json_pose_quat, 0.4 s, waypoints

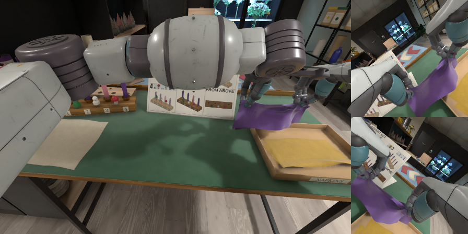R 747 -396 172, 16 1 -99, 97 18 16, 0, tips 21 53 151, 29 68 154, 6 65 152. L 742 -213 165, 15 1 -99, -98 17 -14, 0, tips 22 -52 151, 30 -70 154, 7 -67 152. Base. Head 4 37. Camera 263 6 449, 80 6 -60, 7 -100 0
{"right": {"position": [0.747, -0.396, 0.172], "rotation": [0.058, 0.639, 0.765, 0.053], "gripper": 0.000, "thumb": [0.021, 0.053, 0.151], "index": [0.029, 0.068, 0.154], "middle": [0.006, 0.065, 0.152]}, "left": {"position": [0.742, -0.213, 0.165], "rotation": [0.059, -0.643, 0.762, -0.044], "gripper": 0.000, "thumb": [0.022, -0.052, 0.151], "index": [0.030, -0.070, 0.154], "middle": [0.007, -0.067, 0.152]}, "base": [0.000, 0.000, 0.000], "head": [0.069, 0.647]}

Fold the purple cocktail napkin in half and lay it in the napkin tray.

{"right": {"position": [0.772, -0.454, 0.170], "rotation": [0.075, 0.637, 0.765, 0.064], "thumb": [0.024, 0.071, 0.143], "index": [0.030, 0.053, 0.148], "middle": [0.006, 0.062, 0.150]}, "left": {"position": [0.767, -0.271, 0.164], "rotation": [0.071, -0.640, 0.763, -0.058], "thumb": [0.024, -0.070, 0.144], "index": [0.029, -0.054, 0.148], "middle": [0.006, -0.064, 0.151]}, "head": [0.070, 0.646]}
